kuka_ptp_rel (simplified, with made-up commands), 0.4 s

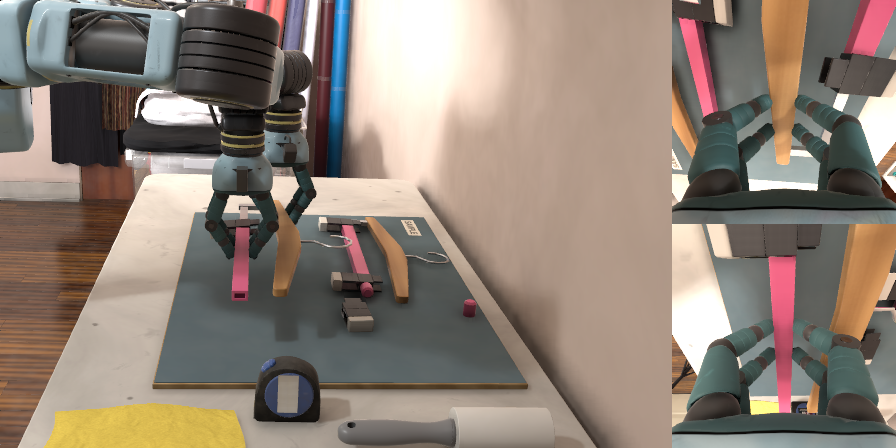R joints 95 59 -109 127 -98 77 -86, 374 -195 95, 1 -1 -100, 91 -41 1, 14, tips 19 -16 130, 19 15 131, -19 15 131, -19 -16 131. L joints 84 -4 -96 62 -91 81 -132, 486 -85 97, -1 -3 -100, -95 31 0, 21, tips 19 18 131, 19 -19 131, -19 -17 131, -19 16 131. Torso joints 639. Base. Camera -71 -1202 491, 48 82 -31, 87 -49 5

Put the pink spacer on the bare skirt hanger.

R: PTP_REL {A1 -0.39, A2 -2.09, A3 0.62, A4 -1.23, A5 0.36, A6 0.09, A7 0.84}
R: GRIP(0.3)
L: GRIP(5.7)
